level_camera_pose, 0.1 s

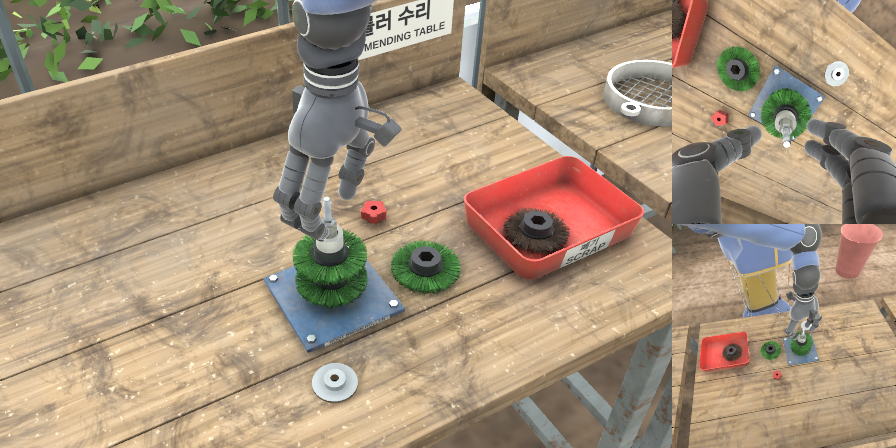R -30 576 681, -5 100 4, -58 0 -82, 57, tips 0 -41 176, 15 39 178, -15 39 178. Base. Camera 746, -3 67 74, 100 4 0
R492644420495600504442500418057t500500500i500500500m500500500 B500500500

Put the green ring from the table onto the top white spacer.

R492637420488599509442501418058m500501500
